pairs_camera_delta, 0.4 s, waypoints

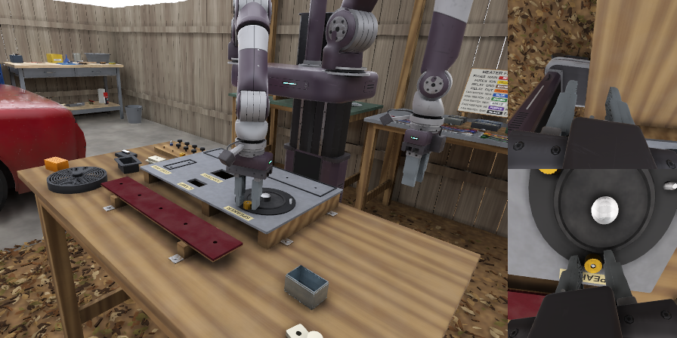R -14 76 773, -5 93 35, 93 18 -34, 29. L 386 22 793, -4 94 35, -73 21 -66, 38. Base. Camera 413, 5 -94 -35

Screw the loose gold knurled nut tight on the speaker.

R: position x=+0 y=+0 z=+0 rotation rx=+0.1 ry=-0.1 rz=+0.0 grip=-29 | L: position x=+0 y=+0 z=+0 rotation rx=-0.1 ry=+0.0 rz=+0.0 | base forward=+0 left=+0 turn_left=+0.0
